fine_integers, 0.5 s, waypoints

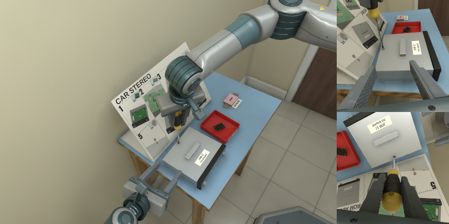R 680 41 203, 20 -13 -97, 56 83 0, 32. L 641 168 99, 9 -88 -47, -99 -10 0, 70. Base. Camera 406 423 815, 40 -50 -77, -82 -56 -7
68017,4067,20320,8535,27844,-1016,3245,64118,16849,9914,16512,-14886,9938,7020,0,0,0

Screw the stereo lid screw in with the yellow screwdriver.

68550,4267,20098,24709,16755,-3100,24,64115,16839,9933,16520,-14897,9932,7020,-9,-3,-1
